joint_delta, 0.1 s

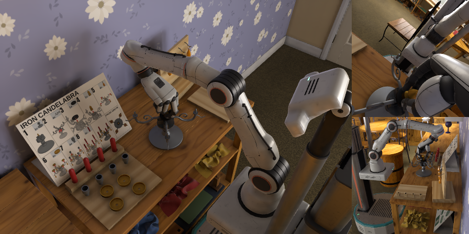R joints -3 32 70 -69 156 111, 558 0 169, 0 0 -100, -100 -9 0, 15, tips 21 47 177, 34 82 177, 8 84 177, -14 61 79, -31 59 72. Torso joints 381. Base. Camera -103 727 1154, 44 -53 -72, -76 -65 1

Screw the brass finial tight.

R502500500504499506493t500499500i500501500m500499500r501500500l499500500 B500500500
